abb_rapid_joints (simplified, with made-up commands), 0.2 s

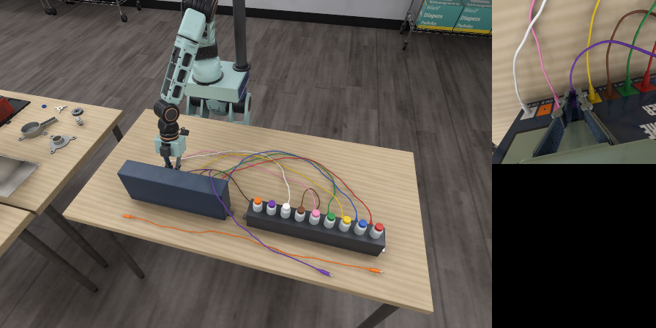R joints -32 39 -33 112 48 25 -36, 555 39 60, 27 0 -96, -1 100 0, 11. Torso joints 331. Base. Camera 1145 513 936, -63 -19 -75, -26 96 -3
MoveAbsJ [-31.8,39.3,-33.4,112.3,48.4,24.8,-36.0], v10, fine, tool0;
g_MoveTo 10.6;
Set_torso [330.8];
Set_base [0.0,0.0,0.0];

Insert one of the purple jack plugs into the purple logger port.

MoveAbsJ [-31.3,40.6,-33.2,109.9,48.5,25.0,-35.6], v60, fine, tool0;
g_MoveTo 0.0;
Set_base [0.1,0.1,0.0];
